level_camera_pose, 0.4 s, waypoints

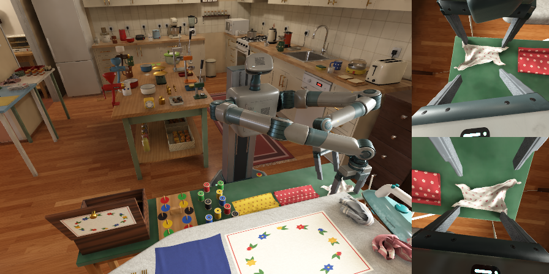R 639 820 756, 0 100 0, 98 0 22, 121. L 611 798 874, 18 91 -37, -89 0 -45, 113. Base. Camera 1633, -2 54 84, 100 3 0
R660705439500600500598500522121 L653700468518591463411500455113 B500500500

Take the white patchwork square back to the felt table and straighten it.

R660707439501600500598500522121 L656700465530588464424499435113
